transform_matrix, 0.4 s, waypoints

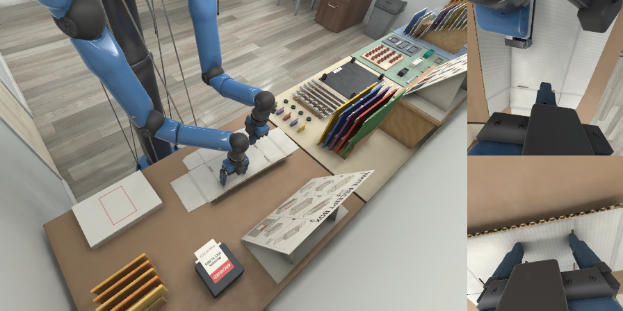R 461 -34 18, -1 -1 -100, -32 -95 2, 94. L 446 110 104, -5 -5 -100, -95 32 3, 0. Base. Camera 735 -501 914, -31 50 -81, 80 60 7
right matrix: 0.948 -0.319 -0.011 0.461 -0.319 -0.948 -0.014 -0.034 -0.006 0.017 -1.000 0.018; gripper: 0.094
left matrix: -0.319 -0.946 -0.046 0.446 -0.946 0.321 -0.048 0.110 0.061 0.028 -0.998 0.104; gripper: 0.000
base: 0.000 0.000 0.000

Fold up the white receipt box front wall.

right matrix: 0.947 -0.320 -0.005 0.459 -0.320 -0.947 -0.015 -0.033 0.000 0.015 -1.000 0.002
left matrix: -0.318 -0.947 -0.044 0.359 -0.947 0.320 -0.029 0.131 0.042 0.032 -0.999 0.079; gripper: 0.001
